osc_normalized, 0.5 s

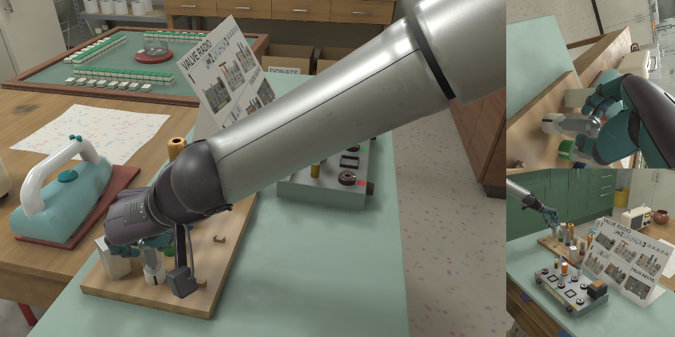R 739 140 100, 12 -48 -87, 97 25 0, 24, tips 15 27 124, 24 67 125, 6 66 125, -10 40 60, -21 40 55. Base. Camera 476 513 525, 21 -80 -56, -97 -24 -1

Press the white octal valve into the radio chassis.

[0.000, 0.001, 0.220, -0.001, 0.002, 0.027, 0.80, 0.000, 0.000, 0.000, 0.000, 0.000, 0.000, 0.000, 0.000, 0.000, 0.001, 0.005, -0.007, -0.003, 0.009, -0.013, 0.000, 0.000, 0.000]
